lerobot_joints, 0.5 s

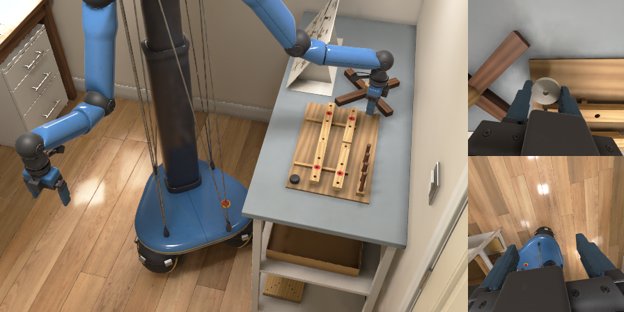R joints 45 12 101 0 -113 -7, 378 -513 979, 0 0 -100, -62 -79 0, 94. L joints 67 28 56 0 -84 -25, 281 690 860, 0 0 -100, 67 -74 0, 44. Torso joints 793. Base. Camera 1509 -334 2229, -64 23 -73, 36 93 -1
{"right_j1.pos": 45.0, "right_j2.pos": 12.3, "right_j3.pos": 101.0, "right_j4.pos": -0.1, "right_j5.pos": -113.2, "right_j6.pos": -7.0, "right_grip.pos": 100, "left_j1.pos": 67.1, "left_j2.pos": 28.2, "left_j3.pos": 55.5, "left_j4.pos": 0.0, "left_j5.pos": -83.7, "left_j6.pos": -24.7, "left_grip.pos": 47, "t1.pos": 793.2, "forward.pos": 0.0, "left.pos": 0.0, "turn_left.pos": 0.0}

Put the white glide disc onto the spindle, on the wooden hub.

{"right_j1.pos": 45.0, "right_j2.pos": 12.4, "right_j3.pos": 100.9, "right_j4.pos": 0.0, "right_j5.pos": -113.2, "right_j6.pos": -7.0, "right_grip.pos": 100, "left_j1.pos": 75.3, "left_j2.pos": 30.8, "left_j3.pos": 60.1, "left_j4.pos": -0.1, "left_j5.pos": -91.1, "left_j6.pos": -12.6, "left_grip.pos": 36, "t1.pos": 793.2, "forward.pos": 0.0, "left.pos": 0.0, "turn_left.pos": 0.0}
